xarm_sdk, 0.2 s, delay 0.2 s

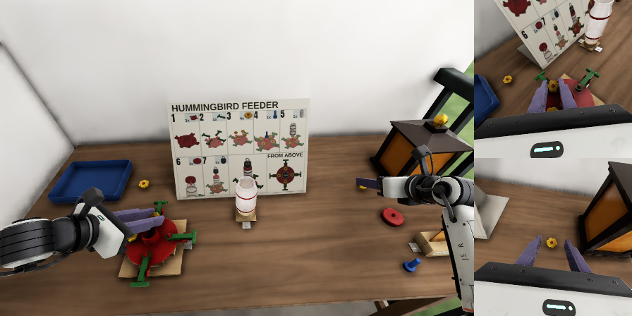R 556 -456 819, 71 -1 -70, -2 -100 0, 61. L 468 192 832, 56 -45 -70, -64 -77 -2, 28. Base. Head -4 44. Camera 149 -7 1340, 72 -5 -69, -7 -100 0
right.set_servo_cartesian([556.4, -456.2, 818.9, 179.9, -45.4, -1.0])
right.set_gripper_position(403)
left.set_servo_cartesian([467.9, 192.4, 831.8, -178.3, -45.8, -41.2])
left.set_gripper_position(186)
base.move(0.0, 0.0, 0.0)
head.move(-4.0, 44.0)

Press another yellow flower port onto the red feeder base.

right.set_servo_cartesian([558.0, -455.8, 818.5, 179.8, -45.2, -0.9])
left.set_servo_cartesian([463.3, 193.7, 819.6, -179.9, -43.8, -40.1])
left.set_gripper_position(123)
base.move(-0.1, 0.0, 0.0)
head.move(-3.9, 44.0)
